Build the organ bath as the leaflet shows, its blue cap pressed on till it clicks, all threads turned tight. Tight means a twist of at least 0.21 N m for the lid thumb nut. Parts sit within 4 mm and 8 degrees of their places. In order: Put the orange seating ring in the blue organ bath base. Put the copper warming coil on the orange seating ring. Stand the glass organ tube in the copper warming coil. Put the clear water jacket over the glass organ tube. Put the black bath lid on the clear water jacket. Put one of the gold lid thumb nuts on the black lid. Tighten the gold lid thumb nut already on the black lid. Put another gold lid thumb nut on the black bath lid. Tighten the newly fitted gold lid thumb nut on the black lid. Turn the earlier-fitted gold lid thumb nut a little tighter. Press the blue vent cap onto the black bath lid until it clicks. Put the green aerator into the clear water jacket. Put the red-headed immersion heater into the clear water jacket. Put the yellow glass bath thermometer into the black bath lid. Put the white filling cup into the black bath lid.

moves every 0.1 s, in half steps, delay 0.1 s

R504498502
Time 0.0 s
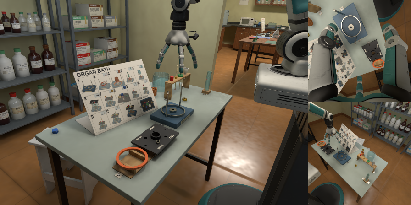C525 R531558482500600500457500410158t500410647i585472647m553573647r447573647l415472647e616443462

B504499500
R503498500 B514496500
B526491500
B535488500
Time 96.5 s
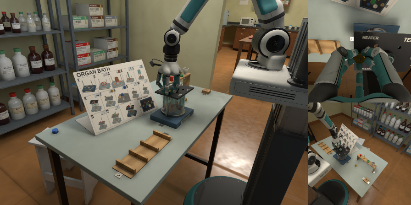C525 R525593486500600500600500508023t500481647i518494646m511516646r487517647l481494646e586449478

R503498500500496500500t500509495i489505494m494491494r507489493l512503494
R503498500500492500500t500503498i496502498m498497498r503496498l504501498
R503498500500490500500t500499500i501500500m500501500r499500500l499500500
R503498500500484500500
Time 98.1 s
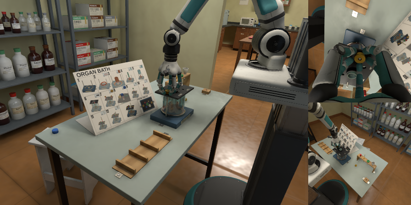C525 R525593485500600500445500583035t500474647i525492647m515521647r485520646l476492647e586449478

R503500500500392500500
R504500502500394500500
R503498500500394500500
R503498500500392500500
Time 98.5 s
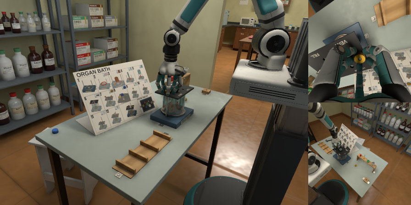C525 R525593485500600500402500519035t500474647i525492647m515521647r485520646l476492647e586449478

R503498500500392500500
R503498500500392500500
R501498502500392500500
R503498500500392500500
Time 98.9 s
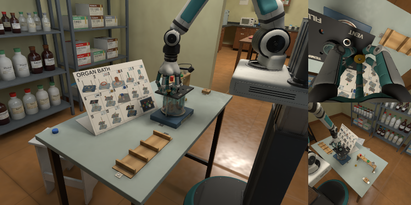C525 R525593485500600500418500443035t500474647i525492647m515521647r485520646l476492647e586449477

R503498500500392500500
R503498500498392501500
R503498500498392501500
R504498502500394500500
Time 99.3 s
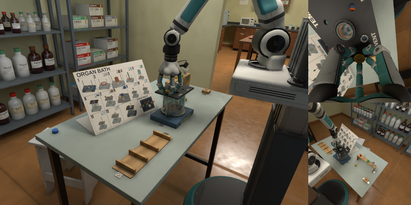C525 R525593485500600500483500401035t500474647i525492647m515521647r485520646l476492647e586449478

R504498502500392500500
R501498502500392500500
R501498502500392500500
R503498500500392500500
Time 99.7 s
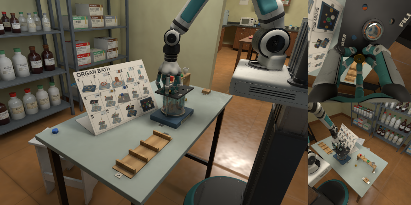C525 R525593486500600500566500425035t500474647i525492647m515521647r485520646l476492647e586449478

R503498500500410500500t500504499i497501500m498497500r502498500l503501500
R503498500498450501500t500508499i494502500m496494500r504495500l507502500
R503498500498480501500t500511500i490503500m494492500r506493500l510503500
R504498502501490502500t500505500i495501500m497495500l506502500
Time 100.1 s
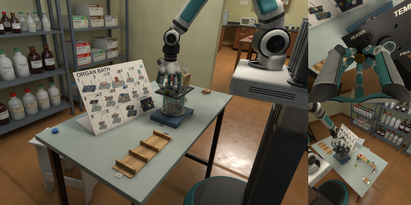C525 R525593485500600499591499459028t500478647i522493647m513518647r487518647l479493647e586449478

R504500502501512502500t500499500m500499499r500500499l501500499
R503502500500556500500t500505496i494502496m496492495r504495496l508503495
R503500500500592500500t500510494i488504493m492488492r507490493l513504492
R503500500500606500500t500514493i485506491m489486491r509486492l517505491
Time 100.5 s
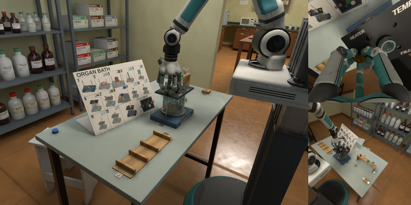C525 R525593485500600500579500439025t500479647i519493647m513516647r488517646l481494647e586449478

R503498500500606500500
R503498500500606500500
R503498500500606500500t500512494i486506492r507486492
R503498500500606500500l516504491
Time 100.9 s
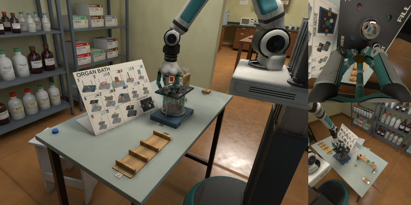C525 R525593485500600500513500401024t500480647i518493646m512516647r489517646l482495647e586449478

R503498500500606500500
R503498500500606500500
R503498500500606500500
R503498500500604500500
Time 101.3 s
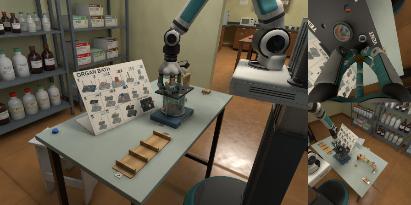C525 R525593485500600500439500420024t500480647i518494646m512516647r489516646l482494647e586449478

R503498500500604500500
R503498500500606500500
R503498500500606500500i486507492r506486492l516503492
R503498500501606502500
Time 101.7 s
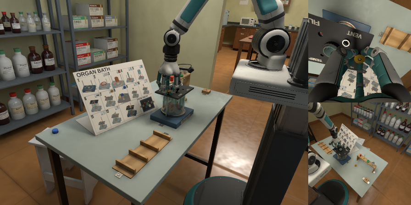C525 R525593485500600500401500486024t500480647i518494646m512516647r489516646l482494647e586449478

R502498503501606502500
R502498503498606501500
R502498503498606501500
R504498502500606500500
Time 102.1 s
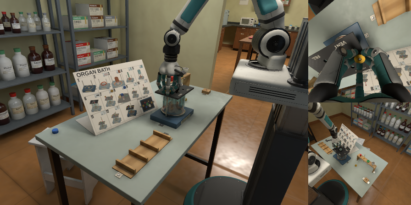C525 R525593485500600500426500567024t500480647i518494646m511516647r488516646l482493647e586449478

R503498500500606500500
R503498500500606500500
R504498502500606500500m491486492l516505491
R504498502500606500500
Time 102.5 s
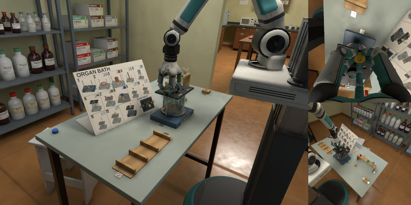C525 R525593485500600500485500599024t500480647i518495646m511517647r488516646l482493647e586449478

R504498502500606500500
R504498502500604500500
R504498502500604500500
R504498502500606500500
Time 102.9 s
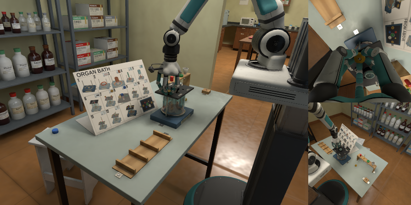C525 R525593485500600500558500581024t500480647i518494646m511516647r488516646l482493647e586449478

R503498500500606500500i486505492m492486492l516506491
R503498500500606500500
R503498500500582500500
R503498500500540500500
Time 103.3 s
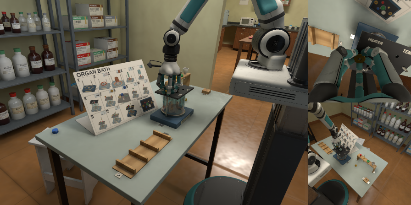C525 R525593485500600499598500518024t500480647i518494646m511516647r488516646l482494647e586449478

hold
hold
R504498502500496500500t500509496i489504494m494489494r505490495l512504494
R504498502500494500500t500503498i496501498m498496498r502496498l504502498
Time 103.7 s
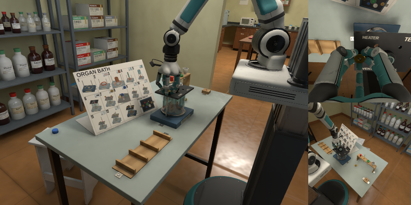C525 R525593485500600499600500509024t500480647i518494646m511516647r488516646l482494647e586449478

R503498500500492500500t500499500i501500500m501500500r500501500l499500500
R503498500500484500500m501501500r500501500
R503498500500450500500i501500500r500501500
R503498500501414502500t500499500m501500500r500501500l499500500
